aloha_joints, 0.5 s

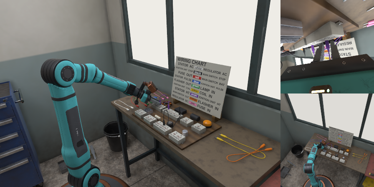R joints 9 -3 127 -75 52 110, 614 -256 56, 28 -81 -52, 94 33 0, 20. Base. Camera -547 -692 658, 83 40 -39, 40 -91 -10
[0.153, -0.058, 2.209, -1.300, 0.902, 1.919, 0.18, 0.000, 0.000, 0.000]

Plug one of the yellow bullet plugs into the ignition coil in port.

[0.130, -0.086, 2.197, -1.255, 0.930, 1.873, 0.18, 0.000, 0.000, 0.000]
